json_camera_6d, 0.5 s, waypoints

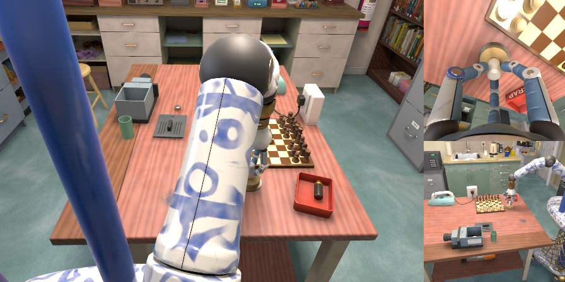R 115 73 846, -3 79 61, 100 0 4, 28, tips 0 -21 147, 19 11 147, -20 11 147. Base. Camera 637, 2 -79 -61
{"arm": {"position": [0.115, 0.073, 0.846], "rotation": [-0.036, -0.608, 0.793, 0.999, -0.002, 0.044], "gripper": 0.028, "thumb": [0.000, -0.021, 0.147], "index": [0.019, 0.011, 0.147], "middle": [-0.020, 0.011, 0.147]}, "base": [0.000, 0.000, 0.000]}

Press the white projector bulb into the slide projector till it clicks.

{"arm": {"position": [0.114, 0.075, 0.847], "rotation": [-0.036, -0.609, 0.792, 0.999, -0.002, 0.044], "gripper": 0.000, "thumb": [0.000, 0.008, 0.130], "index": [-0.015, -0.009, 0.121], "middle": [0.014, -0.009, 0.122]}, "base": [0.000, 0.000, 0.000]}
